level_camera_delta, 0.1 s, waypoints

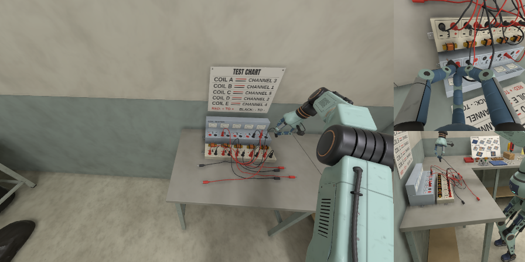R 457 495 563, -29 93 23, -77 -37 52, 4, tips 0 -16 146, 7 -1 142, -7 0 142. Base. Camera 691, 0 66 75, 100 0 0

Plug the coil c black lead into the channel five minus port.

R511512559524521530503t500501501i485497490m515496490 B500500500
